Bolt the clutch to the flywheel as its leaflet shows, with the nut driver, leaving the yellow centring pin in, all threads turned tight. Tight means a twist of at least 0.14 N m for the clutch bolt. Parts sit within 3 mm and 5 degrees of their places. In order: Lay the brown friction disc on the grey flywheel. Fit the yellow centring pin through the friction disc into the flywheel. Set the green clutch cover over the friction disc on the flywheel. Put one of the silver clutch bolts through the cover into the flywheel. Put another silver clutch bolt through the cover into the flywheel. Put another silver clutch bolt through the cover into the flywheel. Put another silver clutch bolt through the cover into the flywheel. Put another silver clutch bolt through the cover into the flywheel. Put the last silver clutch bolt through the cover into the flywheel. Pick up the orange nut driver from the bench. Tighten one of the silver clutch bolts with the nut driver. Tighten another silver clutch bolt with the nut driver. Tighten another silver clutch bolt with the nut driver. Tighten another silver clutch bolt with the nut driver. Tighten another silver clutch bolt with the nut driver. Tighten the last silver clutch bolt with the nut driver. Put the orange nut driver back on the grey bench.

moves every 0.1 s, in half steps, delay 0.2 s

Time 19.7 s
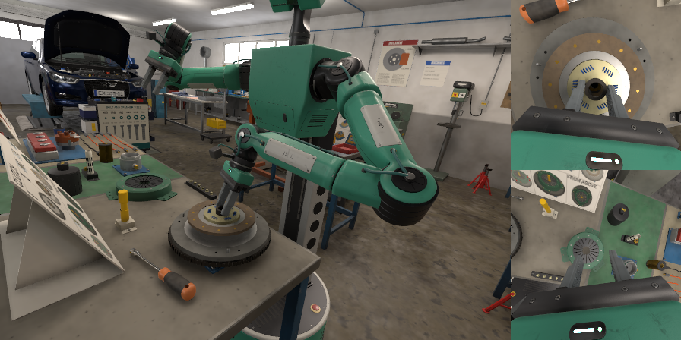C519 R407519485460587471411472537045e402506581 L483591407468594484456500590037e577548363

L504516502
L504510502
L502504503
L501498502
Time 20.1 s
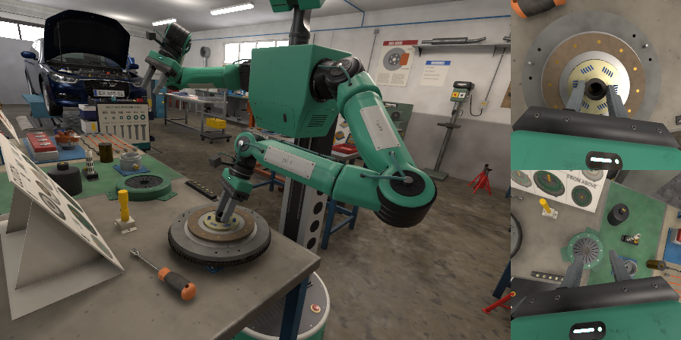C519 R407519485460587471411472537045e402506581 L483595408468594484456500590037e578549364

hold
hold
L503498500498500501518
hold
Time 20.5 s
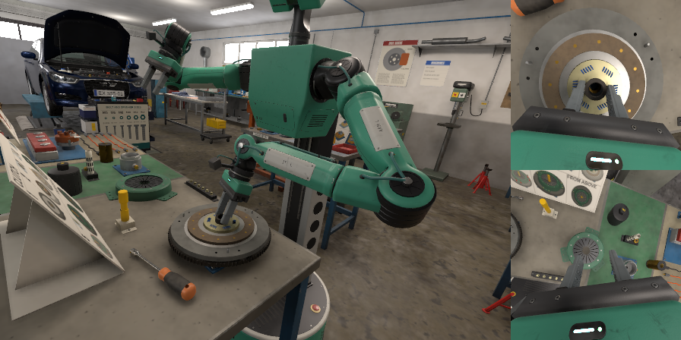C519 R407519485460587471411472537045e402506581 L483596408468594485456500590037e578549365

hold
hold
L501498502
L501480502
L500462500
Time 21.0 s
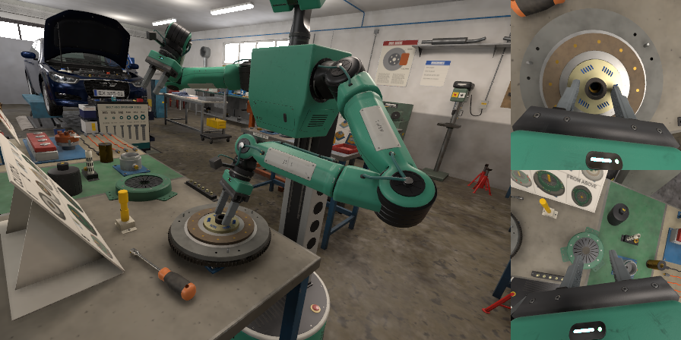C519 R407519485460587471412472537045e402506581 L483595408468593484456500590055e578549365

L491450502500502500500e481494495
L478450505502504499500
L451456509502506499500
L423466513500508500495
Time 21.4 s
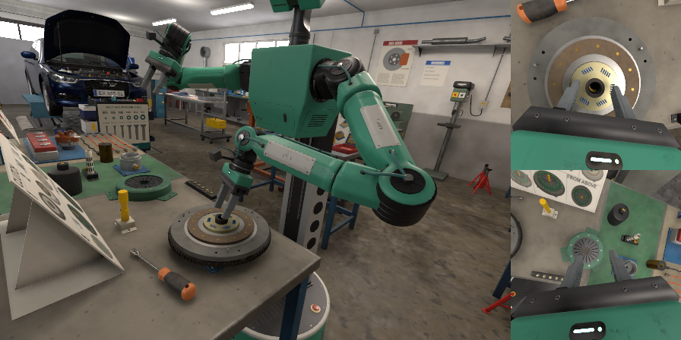C519 R407518485460587471412472537045e402506581 L481586408468593485458500591055e574548363

L406476514500510500500
L399484514500510500500
L399488514500510500500
L397490515500510500500
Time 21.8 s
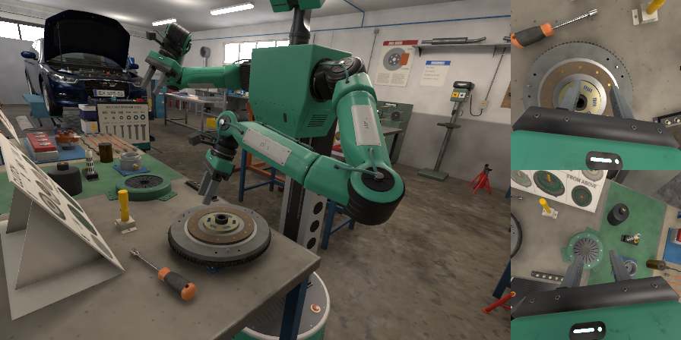C519 R407519485460587471412472537045e402506581 L464581410468594487463500593050e554549366

L396492514500510500500
L398492513500510500500
L398488510500510500500
L399486509501510502500e419488536
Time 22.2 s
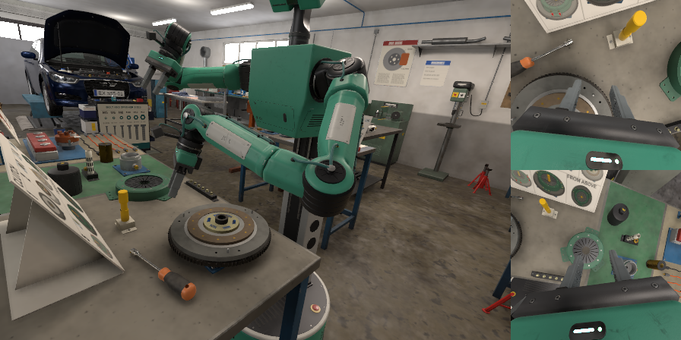C519 R407519485460587471412472537045e402506581 L441579413468594489470500595050e534548371

L403484510500510503500
L412482509500508503500
L434484507500506503500
L458490505
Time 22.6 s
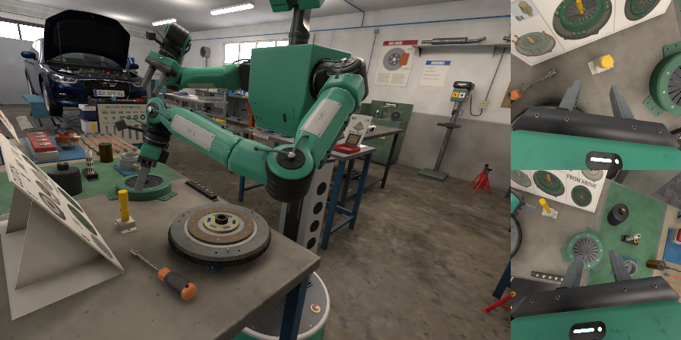C519 R407519485460587471412472537045e402506581 L417576415467594492478500598050e517544379

L483494501500502500500
hold
hold
hold
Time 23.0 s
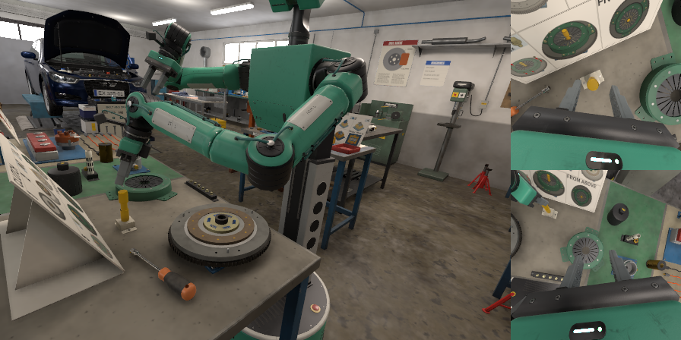C519 R407519485460587471411472537045e402506581 L411575416468594493480500598050e512542381

hold
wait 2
L503498498
hold
hold
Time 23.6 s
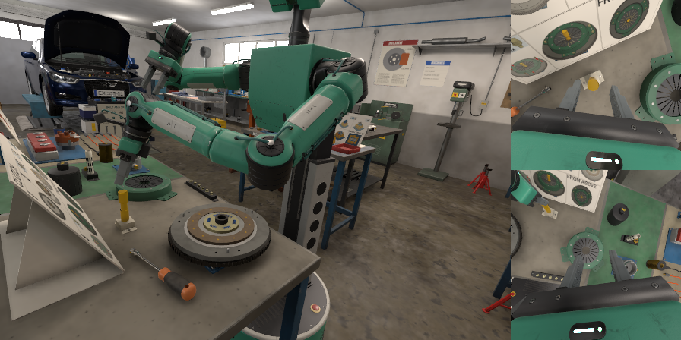C519 R407519485460587471411472537045e402506581 L411575416467594493480500598050e512542381

hold
L502524499
L500548497
L503554498
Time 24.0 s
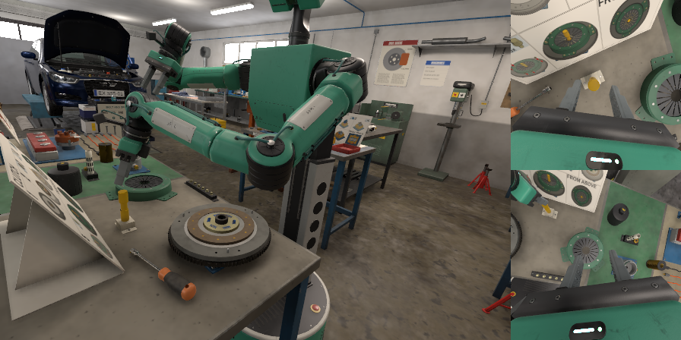C519 R407519485460587471411472537045e402506581 L411577416467594493480500598050e513543381

L503546498
L503538498
L504530499
L504516502
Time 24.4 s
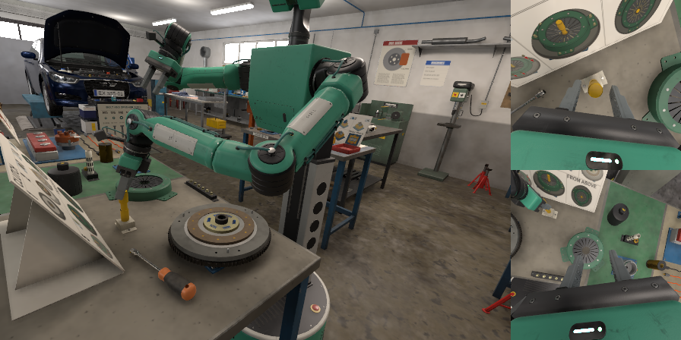C519 R407519485460587471411472537045e402506581 L411588415467594493480500598050e514547383

hold
hold
L503498500501500502460
L502498499501500502460
L502498499500500500461
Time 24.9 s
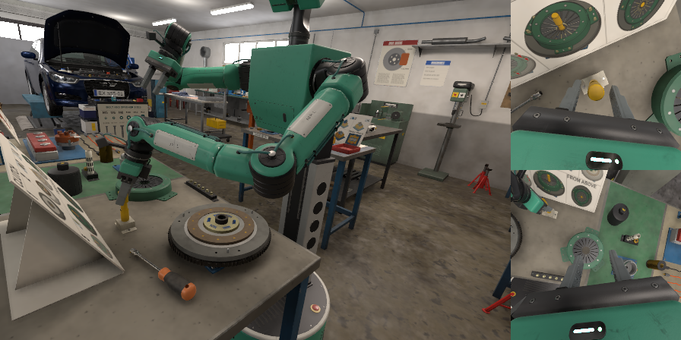C519 R407519485460587471411472537045e402506581 L411590415467594493480500598049e515548383

hold
hold
hold
L504482499
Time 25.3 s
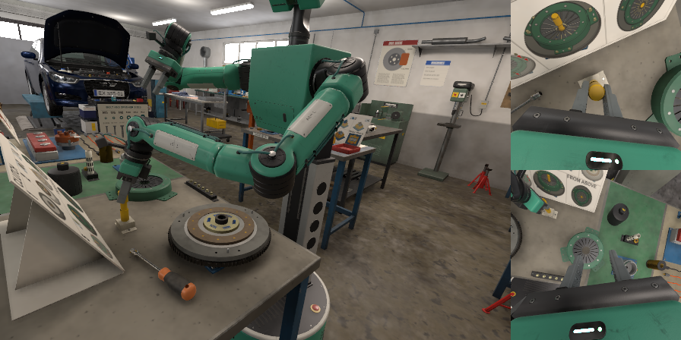C519 R407519485460587471411472537045e402506581 L411590415467594493480500598024e515548383

L504464499
L504452499
L507448499
L523446497500496500500
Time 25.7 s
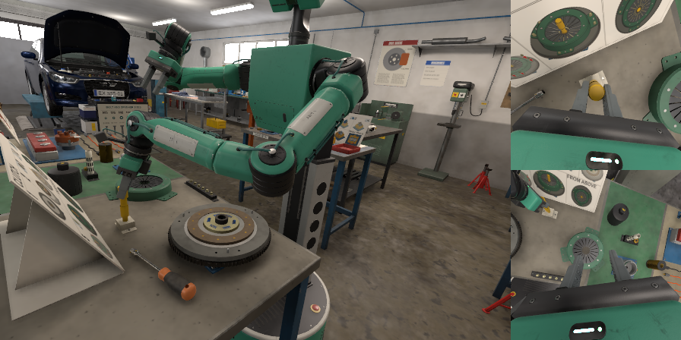C519 R407519485460587471411472537045e402506581 L411584415467594493480500598024e514545382

L545446495500494500500
L571452492500492500500
L591460489500492500500
L601470489500492500500e564508465
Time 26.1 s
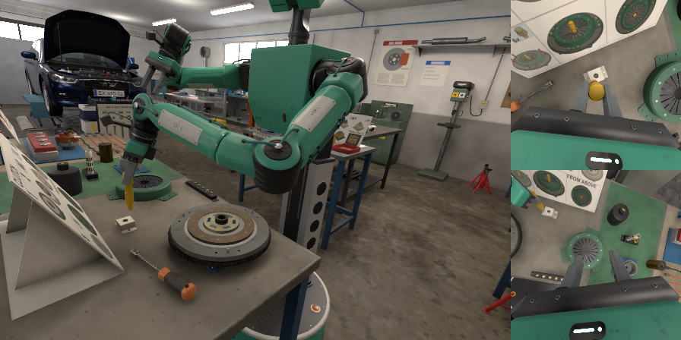C519 R406519485461587471411472537045e402506581 L420573414467594492476500597024e519543377

L602476490502492499500e565510469
L599482490500490497500e564508472
L595484491499490498500
L591482492499492498500
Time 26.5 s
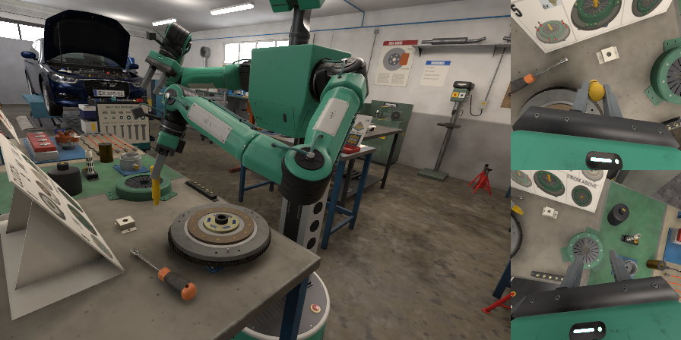C519 R407519485461587471411472537045e402506581 L441567412467594490470500595024e533544369

L592476490502492499500
L597476490502492499500
L601480489500492500500
L602486490500492500500
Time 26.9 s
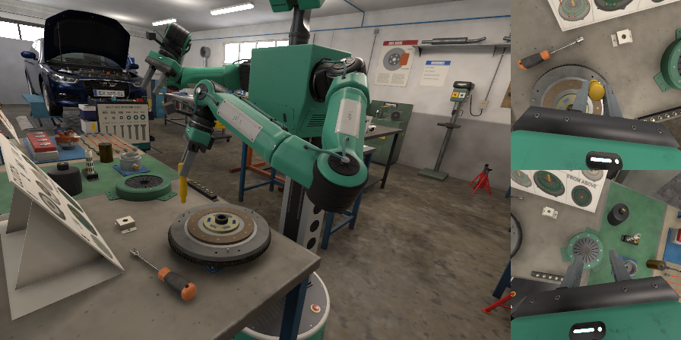C519 R407519485461587471411472537045e402506581 L461563410468594488464500593024e548543363

L599496490500492497500
L578514492500492497500
L552530494500494500500
L524530498500496500500
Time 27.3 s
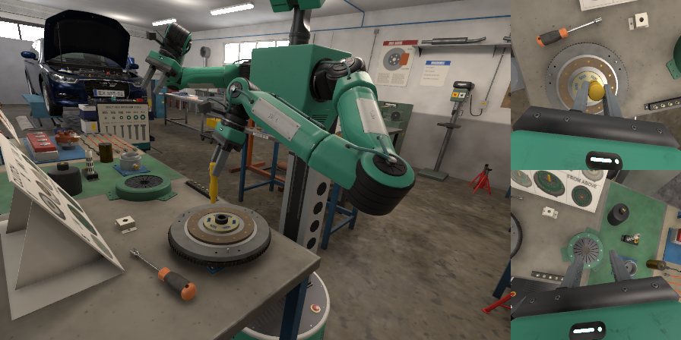C519 R407518485460587471411472537045e402506581 L480563408469594486459500591024e565541359

L508520501
L501510502
hold
hold
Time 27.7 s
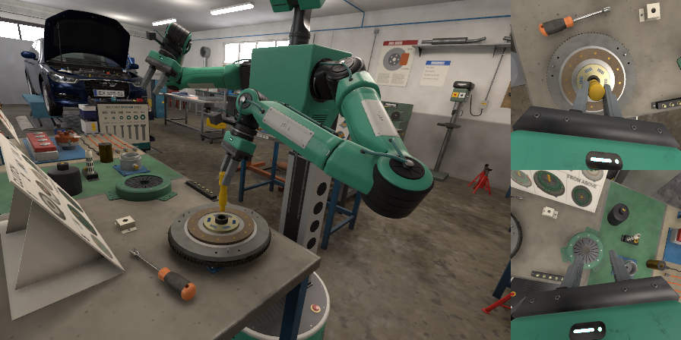C519 R407519485460587471411472537045e402506581 L483568407469594485457500590024e570542360

L503498500
hold
L502494499502500499500
L500490497503500498500
L500492497
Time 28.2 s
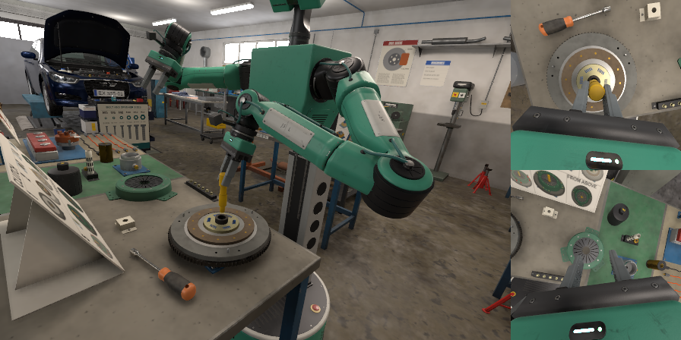C519 R407519485460587471411472537045e402506581 L483567407470594486457500590024e570541360

hold
L501498502
hold
hold
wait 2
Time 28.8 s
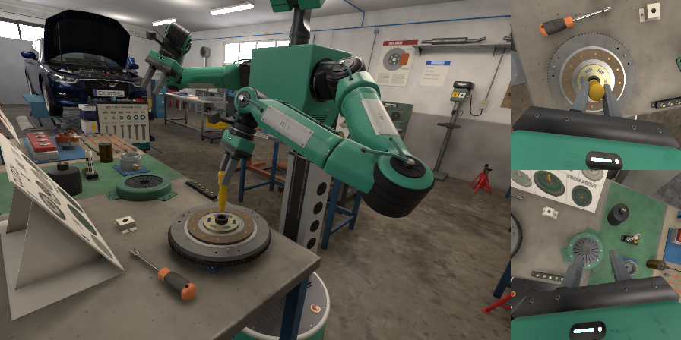C519 R407519485460587471412472537045e402506581 L483567407470595487457499590024e570541359

L502500503
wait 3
L501510502
L501524502
L501530502e512516508
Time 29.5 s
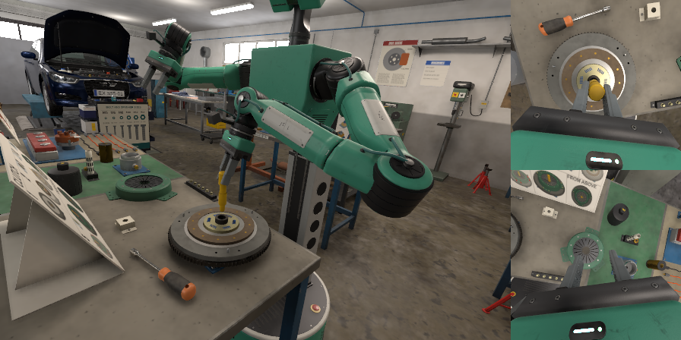C519 R407519485460587471412472537045e402506581 L483568407471595487457499590024e570541360

L503528500e512516508
L503528500
L503526500
L503522500
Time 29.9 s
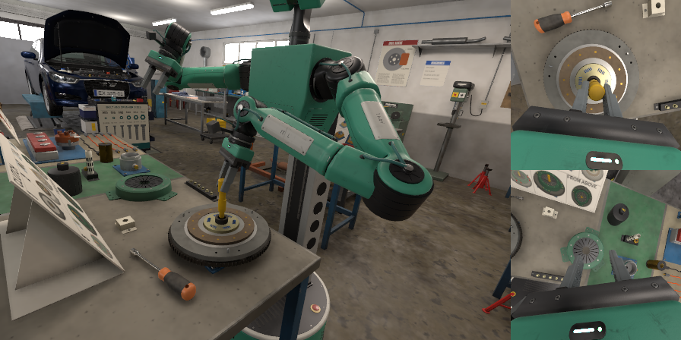C519 R407519485460587471411472537045e402506581 L483574407470595487457499590024e572544361

L503516500
L503516500
L502522499500500500500
L502522499
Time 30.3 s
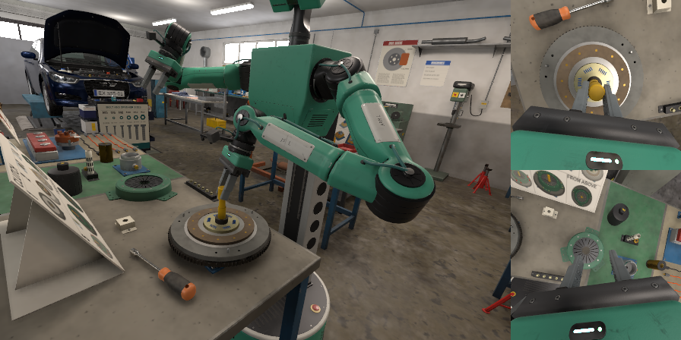C519 R407518485460587471412472537045e402506581 L483578407470595487457499590024e574546362

L502520499
L503518500
L503512500
L503506500
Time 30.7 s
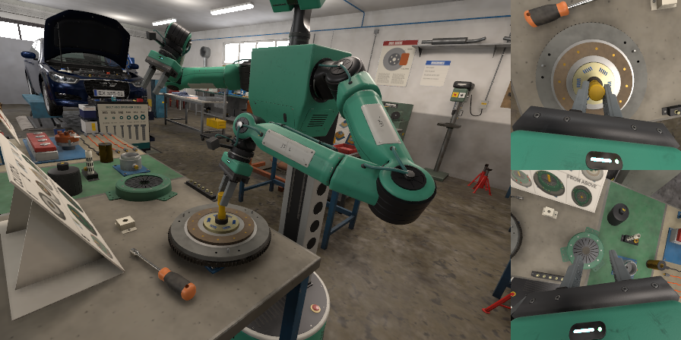C519 R407519485460587471412472537045e402506581 L483583407470595487457499590024e576547363

hold
hold
hold
L501504502
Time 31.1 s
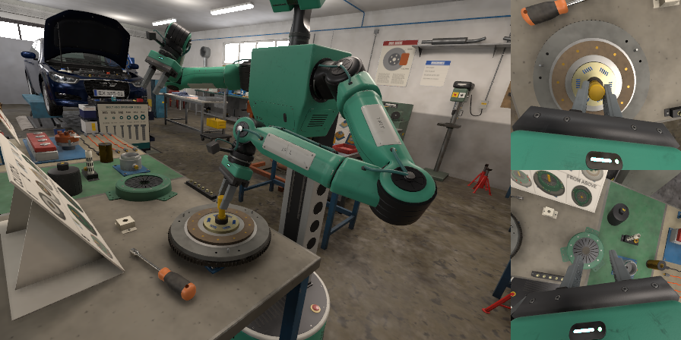C519 R407519485460587471411472537045e402506581 L483585407470595487457499590024e576547363

L501508502
L503506500
hold
hold
R493520501503498498500 L501500502500500500522
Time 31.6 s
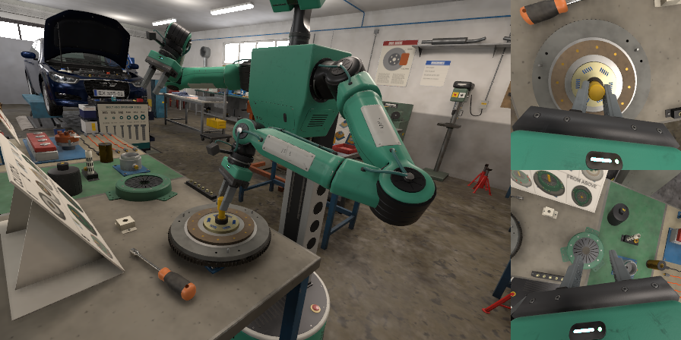C519 R407518485460587471411472537045e402506581 L483586407470594487457499590024e576547363

R482544499507496492500
R469566499508494488500
R462582500510492487460 L500494500
R460590501512492486460 L501478502
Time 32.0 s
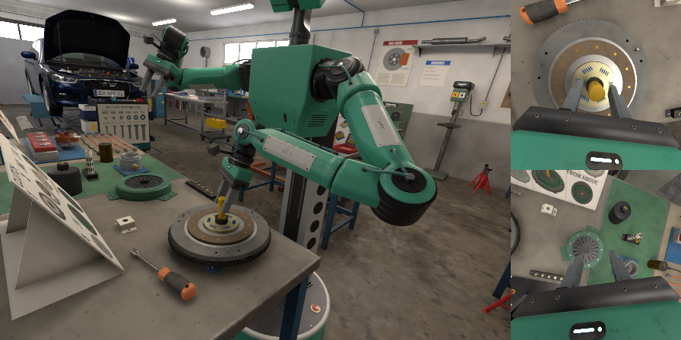C519 R404525484465590473410475535045e403509583 L483586407470594487457499590046e576547363

R459594500513492484460 L503458500
R459594500513492484480 L500448503502496499500
R459592500512490483500 L495448509503492498500
R458592498510490484500 L481460528506488498500
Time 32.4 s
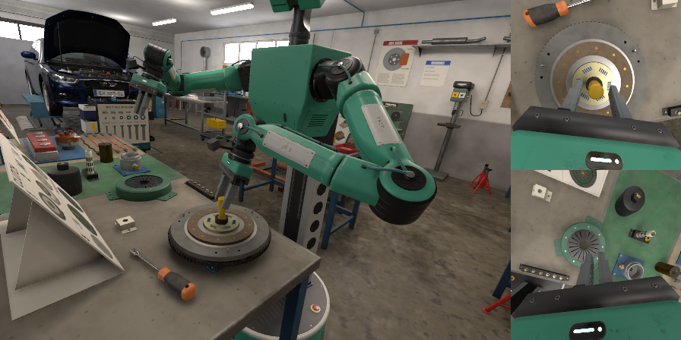C519 R393548484478596481405484526000e405516585 L483578407470595487456498590046e574545362

R458592498510490484500 L466478547507482499460
R459594500510492484500 L451500567512474498460
R459592500510492484500 L441518580513470497460e393536539
R457592501510490484500 L438528585513468497477e390518539
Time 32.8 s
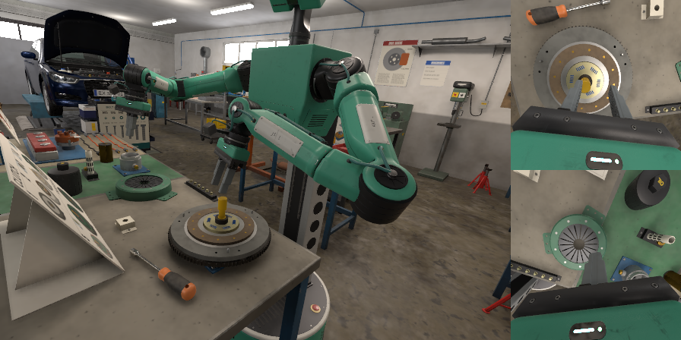C519 R385566484491599487402493519000e405523581 L478573414473595489447495584033e558551366

R459588500510490484500 L436532584510468497500e397512541
R463582499509492485500 L436532584512468498500e402510547
R470570498507492487500 L436530584513466497500e407510551
R479552499505494491500 L435530582512466496500
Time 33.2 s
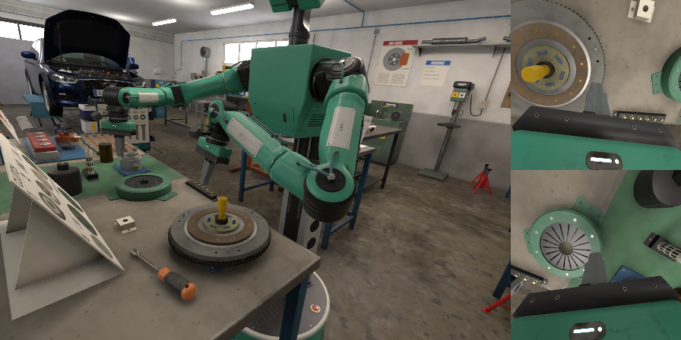C519 R374588484506600496401506511000e404529572 L461581435478597492426489566000e536554375

R487530500503498495500 L434528581510468497500
R497512500 L436530584510468497500
L438528583510466497500
L438528583510466497500
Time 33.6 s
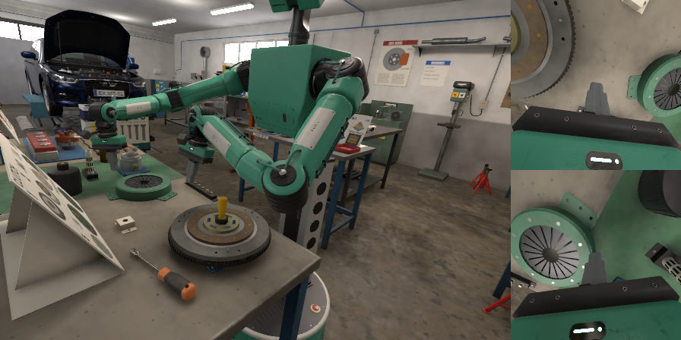C519 R370597484512599499401512509000e404532567 L448587450483598495413487547000e518559391

R502496499 L440528581510468497500
L443528576509470495500
L452524569508474497500
L466518550506480498500
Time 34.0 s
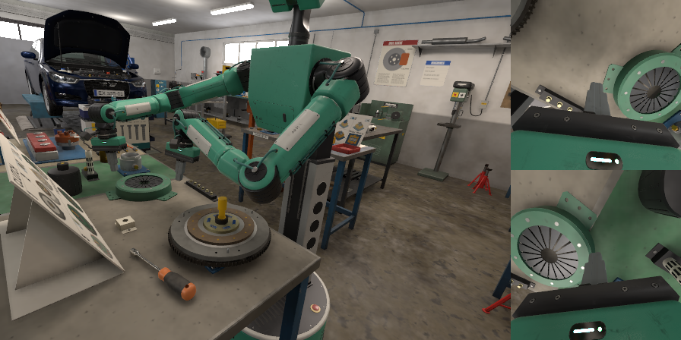C519 R370597484511599499401511509000e404532567 L434593469487599498403488523000e506563410

L481510531504488499500
L494504512
L501500502501498502500
hold
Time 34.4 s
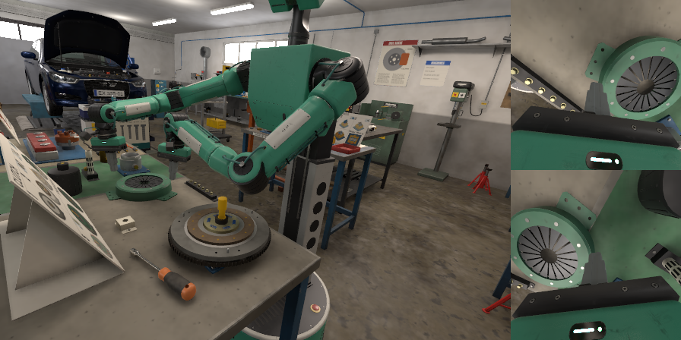C519 R370597484511599499401511509000e404532567 L427597479490600500401490510000e502563419

hold
hold
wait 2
L503496498
hold
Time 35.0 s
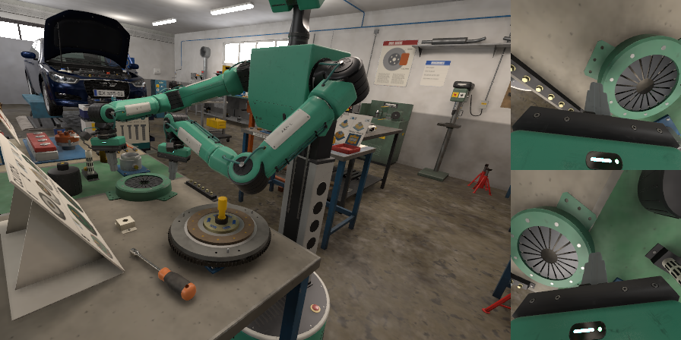C519 R370597484511599499401511509000e404532567 L427597478490599501401489509000e502563419

hold
hold
R501516507500502500500 L504516499500502500500
R501534514500504500500 L506532498500506500500
R502540512 L504536499
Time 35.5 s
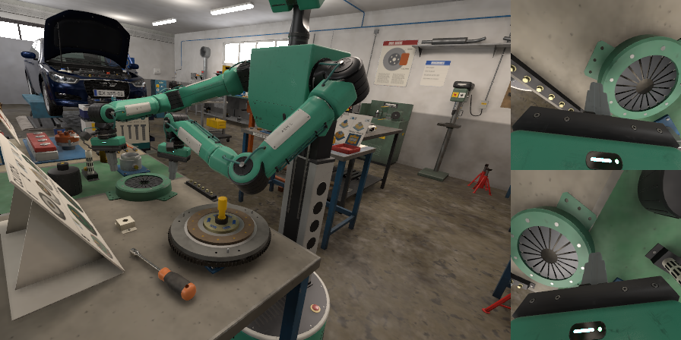C519 R370598485511599499401511510000e405532568 L427598478490599501401489510000e503564419

R504538505 L503532500
R506534501 L502530499
R506528501 L500524500
R510516500 L496514501
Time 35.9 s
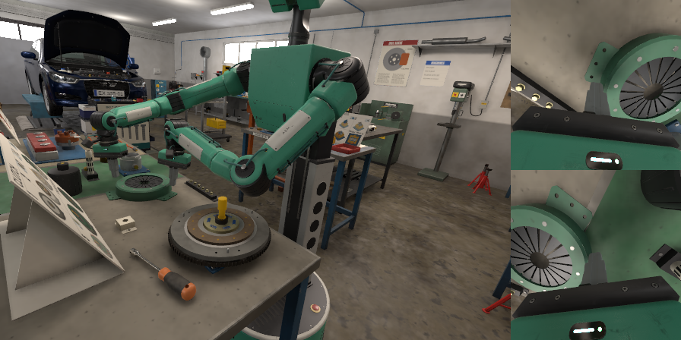C519 R370606486511599499401511511000e406535568 L427605478490599501401490512000e505566419

R516504498 L491504502
R517498496 L488498502
R519498498 L487496503
R523498497 L481496502
